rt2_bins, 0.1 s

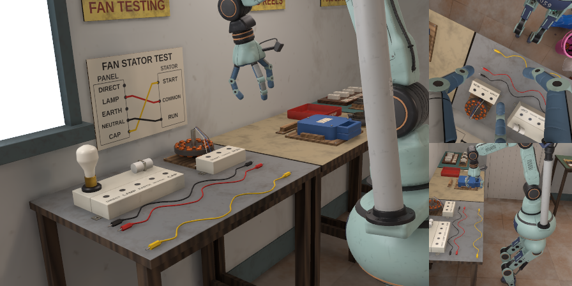R 389 -38 282, -11 -22 -97, 7 97 -23, 93, tips 0 -59 147, 45 26 147, -45 26 147. Base. Camera -407 1021 517, 65 -71 -28, -74 -67 -5

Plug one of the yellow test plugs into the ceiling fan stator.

0 126 127 122 121 129 127 122 128 130 128 126 127 128 130 127 128 128 128 128
